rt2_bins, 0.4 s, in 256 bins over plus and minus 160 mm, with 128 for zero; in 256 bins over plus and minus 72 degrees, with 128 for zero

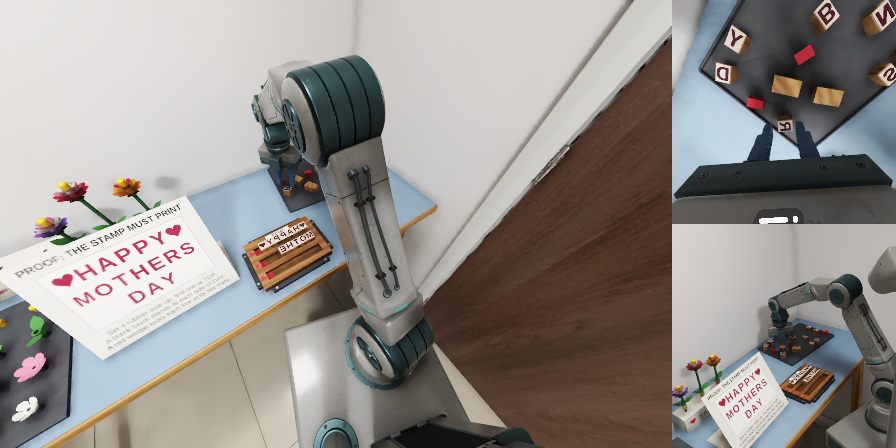R 563 125 55, 0 1 -100, -52 -85 -1, 32. Camera -4 129 531, 59 -18 -79, -28 -96 0

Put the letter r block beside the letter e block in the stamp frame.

0 126 128 112 128 128 129 181
